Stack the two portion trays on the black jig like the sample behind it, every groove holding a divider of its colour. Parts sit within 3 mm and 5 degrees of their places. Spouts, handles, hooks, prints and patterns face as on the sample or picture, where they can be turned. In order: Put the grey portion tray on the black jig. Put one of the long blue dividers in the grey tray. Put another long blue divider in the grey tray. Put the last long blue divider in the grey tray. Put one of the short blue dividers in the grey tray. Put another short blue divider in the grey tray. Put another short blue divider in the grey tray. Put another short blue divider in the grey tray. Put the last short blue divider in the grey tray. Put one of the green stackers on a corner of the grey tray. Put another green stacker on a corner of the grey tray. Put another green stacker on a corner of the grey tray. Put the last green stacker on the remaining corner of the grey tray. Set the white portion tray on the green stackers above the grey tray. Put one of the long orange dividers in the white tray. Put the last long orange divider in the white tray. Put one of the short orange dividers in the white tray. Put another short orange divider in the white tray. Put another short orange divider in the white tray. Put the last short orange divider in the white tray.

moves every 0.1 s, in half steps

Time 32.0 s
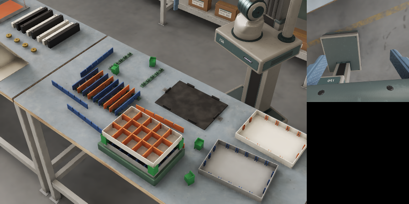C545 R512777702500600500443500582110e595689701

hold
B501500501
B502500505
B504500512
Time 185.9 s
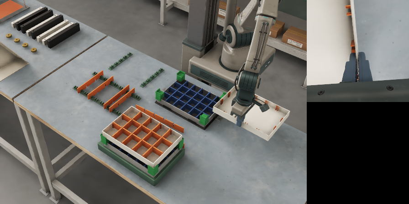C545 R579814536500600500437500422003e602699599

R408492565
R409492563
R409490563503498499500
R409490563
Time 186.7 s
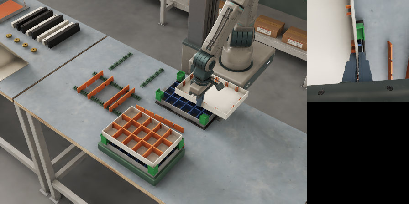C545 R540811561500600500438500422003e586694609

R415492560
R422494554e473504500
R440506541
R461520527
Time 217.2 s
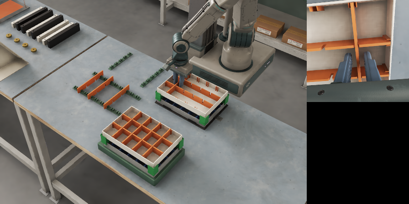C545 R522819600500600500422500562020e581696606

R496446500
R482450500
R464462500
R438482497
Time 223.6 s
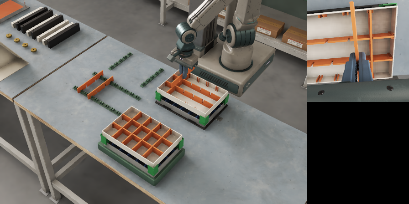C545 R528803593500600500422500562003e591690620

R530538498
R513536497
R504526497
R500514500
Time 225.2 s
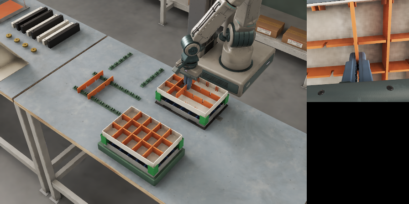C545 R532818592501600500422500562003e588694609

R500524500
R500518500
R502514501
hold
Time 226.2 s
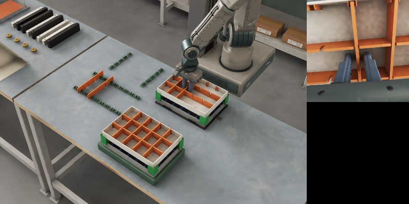C545 R532822592501600500422500562020e586695605

hold
hold
hold
R501490498
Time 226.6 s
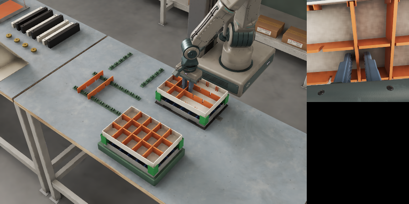C545 R532822592501600500422500562020e586695605

R500476500
R497456501
R495444502
R478450504
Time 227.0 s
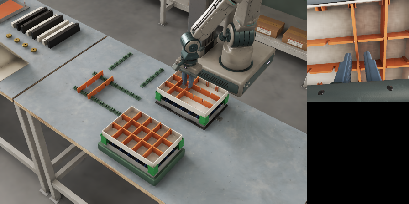C545 R531814592501600500422500562020e589692612

R454466510
R426486516
R407500519e452528446
R396506523e436536440
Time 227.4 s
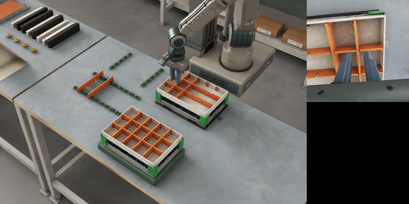C545 R515810596501600500422501562020e583695608

R391506523e426538448
R391506524
R391508524
R391508524
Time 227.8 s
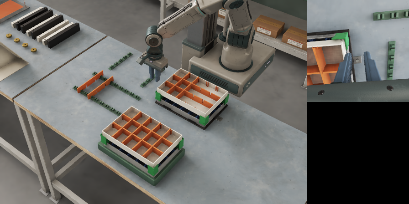C545 R492811600501600500422501562020e567703599

R389506524
R389506524
R391508524
R391508524501500503500
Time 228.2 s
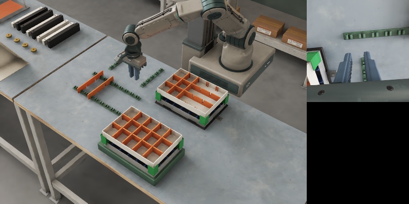C545 R469813605501600500422501562020e549713597

R391506524e417562504
R390506522
R391508524
R393512524
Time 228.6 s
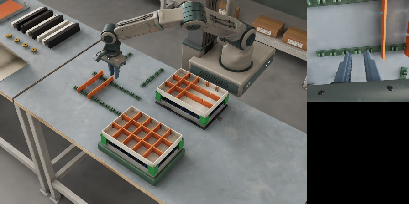C545 R446815609501600500422501562020e531727599

R401518521
R423534514
R448550509
R473548504
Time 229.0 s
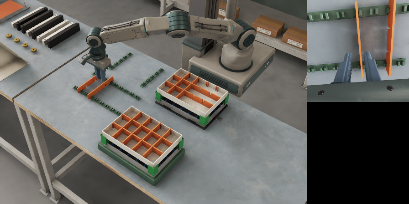C545 R432823612501600500422501562020e517741606

R489536503
R497520501
R500512500
hold
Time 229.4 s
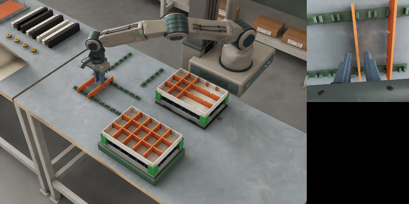C545 R431827612500600500422500562020e515744606

hold
hold
R503504499
R501512498499500497500
R501524498
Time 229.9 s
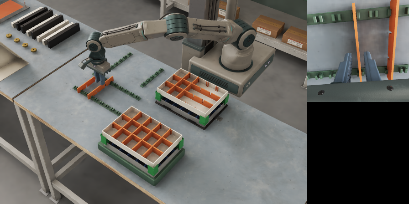C545 R431828612501600500422501562020e515745606

R500532500498500499500
R503536499498500499500
R501534498
R500528500
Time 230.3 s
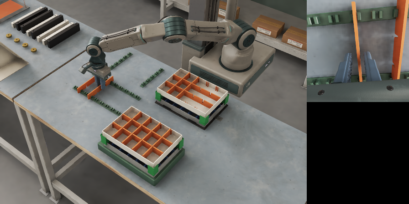C545 R431834612502600499422502562020e513748606

R500518500e497514492
Re499508493
R501504498
hold
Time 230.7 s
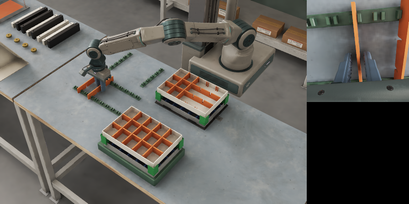C545 R431837611502600499422502562020e513750605

R499500502500500500480
hold
hold
hold
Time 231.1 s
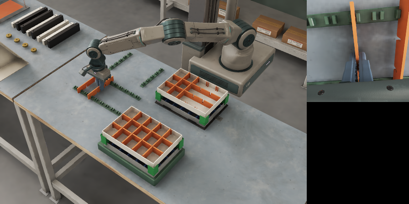C545 R431837612502600499422502562003e513750605

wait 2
R501492498
R501484498
R503474499
R503468499
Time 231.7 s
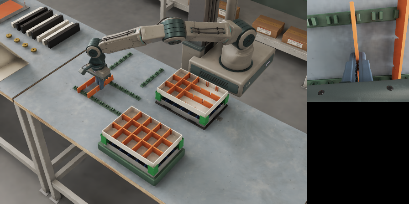C545 R431835612502600499422502562003e513749605

R504452500
R507436499
R525430495
R547436488
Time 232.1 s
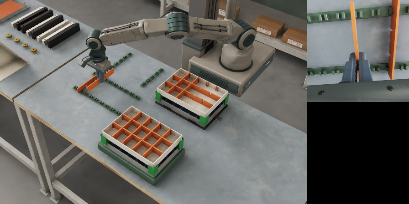C545 R433823611502600499422502562003e517741605

R574452480
R594470474
R607482472e586428461
R609484473e587434466
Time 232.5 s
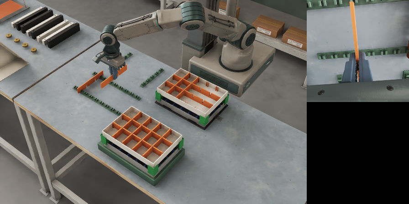C545 R451816607502600499422502562003e532725599

R609486473e589438476
R609486473
R610486471
R608486470500500500500
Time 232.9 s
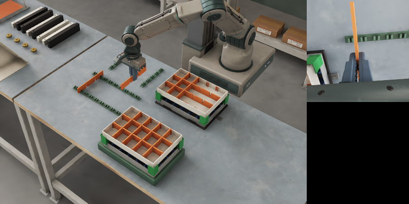C545 R474813601502600499422502562003e551713596

R607486472
R608486470
R610486471e591456516
R610486471e589460524
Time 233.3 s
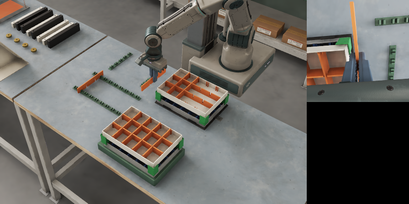C545 R497810596501600499422501562003e569702599

R608486470
R607486472
R607486472502500501500
R607488472
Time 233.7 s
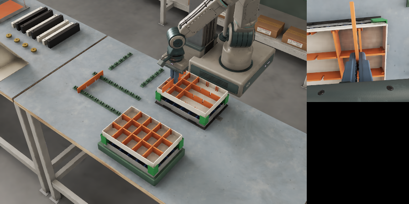C545 R519807590500600500422501562003e586694609

R602488472
R592492474
R571504480
R549518487
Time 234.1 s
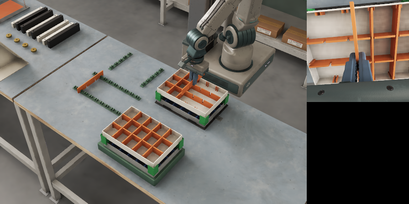C545 R538806586500600500422500562003e594690621

R524524492
R509522496
R503516499
R500508500
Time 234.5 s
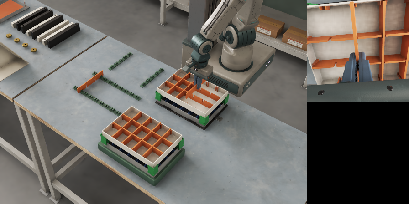C545 R541810585500600500422500562003e595690619

hold
hold
hold
R500506500
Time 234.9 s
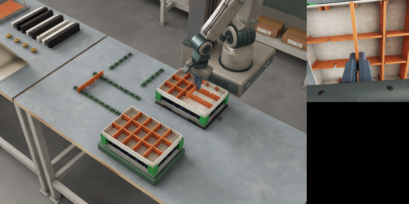C545 R541810585500600500422500562003e595691618

R498512499
R498516499
R500516500
R502516501
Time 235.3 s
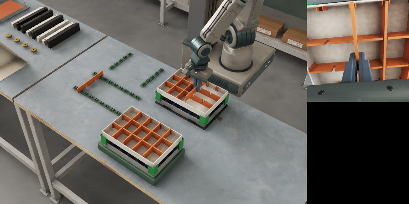C545 R541813585500600500422500562003e595692615

R500516500
R500520500
R500522500
R500524500
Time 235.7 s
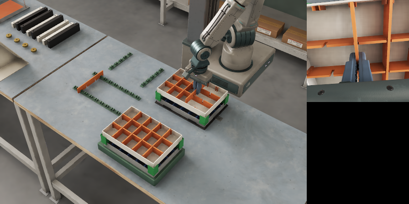C545 R541817585500600500422500562003e594693611

R500522500
R500520500
R500514500
hold
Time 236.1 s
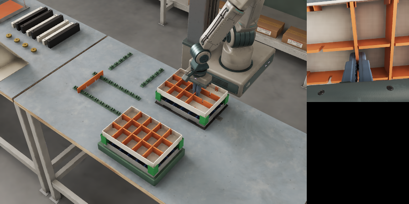C545 R541822585501600500422500562003e592695607

hold
R501502498500500500500
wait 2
R500502500500500500517
hold
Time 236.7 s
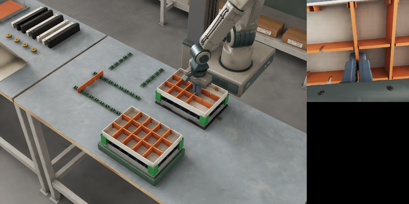C545 R541822585501600500422500562015e592695606

hold
hold
hold
hold
R500488500
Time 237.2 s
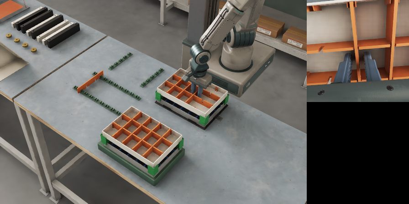C545 R541822585501600501422500562020e592695606

R500476500
R499456502e518484534
R495442502e516480547
R476448508e501486537
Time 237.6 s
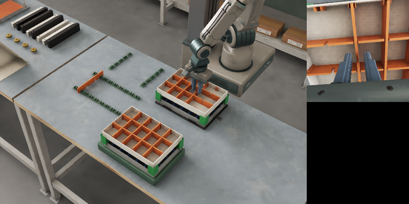C545 R541814585500600500422500562020e595692613

R453466516
R425486524
R406500530
R394506535
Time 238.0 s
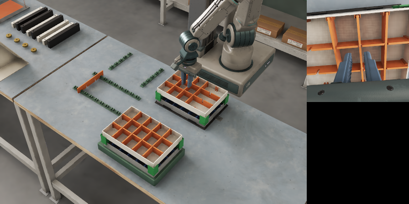C545 R527809589501600500422500562020e589693611

R391506536
R391506536
R391506536
R391506536e421540466
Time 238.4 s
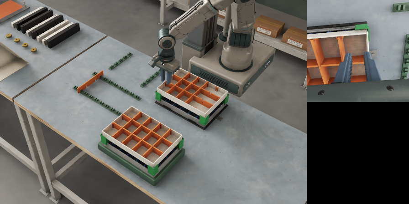C545 R504811596501600500422501562020e574699602

R391504536
R391504536
R390506538
R390506538
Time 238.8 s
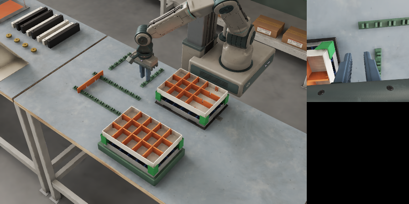C545 R481812603501600500422501562020e556708597

R391506536
R392504534
R391506536e418560511
R391506536
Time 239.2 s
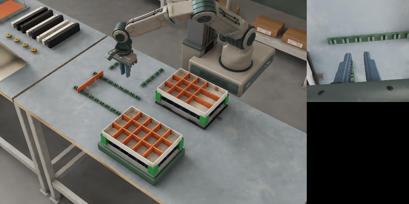C545 R459813610501600500422501562020e538720599

R391506536
R391504536
R392506534
R392510534
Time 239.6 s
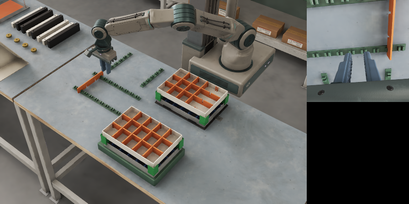C545 R436814617501600500422501562020e520735607

R400516532
R422534525
R447548515
R469548507
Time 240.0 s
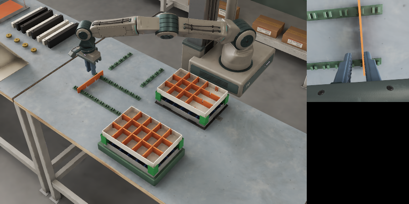C545 R419821622502600500422501562020e506754620

R486538502
R497524501
R501512498
hold
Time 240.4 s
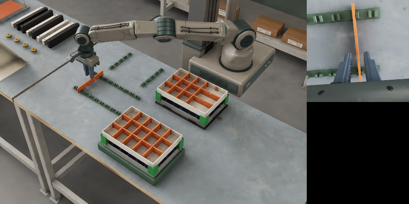C545 R418827623501600500422501562020e504758621

hold
hold
R500506500
R501512498
R503524499499500497500
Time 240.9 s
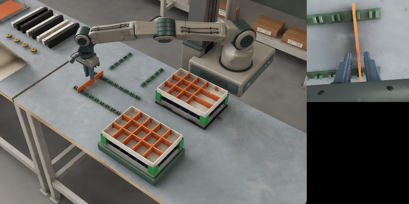C545 R418828622501600500422501562020e504758620

R503532499
R502536501
R501534498
R501528498
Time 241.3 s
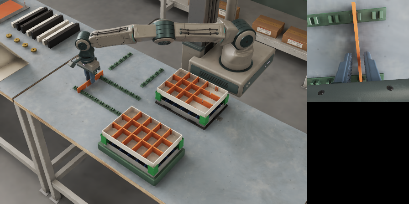C545 R418835622502600499422502562020e504761620

R500520500
hold
R500502500
R500500500500500500480
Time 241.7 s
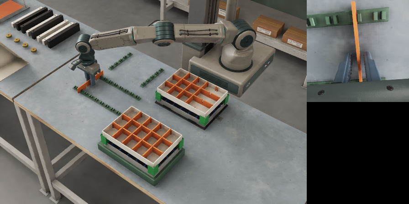C545 R418838622502600499422502562020e503763620

hold
hold
hold
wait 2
R501492498
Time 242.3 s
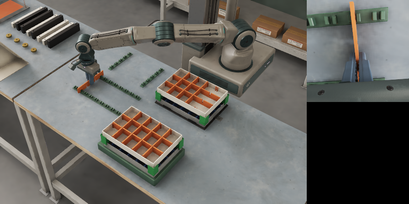C545 R418838622502600499422502562003e503763620

R501484498
R501474498
R503464499
R505448498
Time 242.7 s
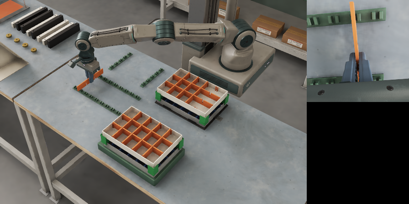C545 R418833622502600499422502562003e504760621

R510434498e511464492
R527430491e525440473
R549438483e543420452
R575454473500500500500e563406436
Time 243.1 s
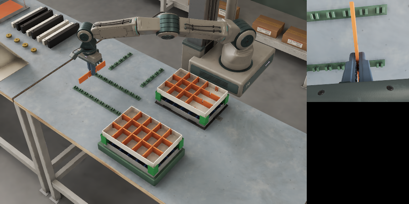C545 R423820620502600499422502562003e509748615

R595472468
R607484463
R610488462
R608488461
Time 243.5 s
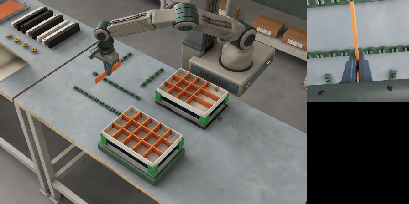C545 R444815613501600499422502562003e526729603

R608488461
R610488462e590438470
R608490461e589444476
R608490461500500500500e589446485
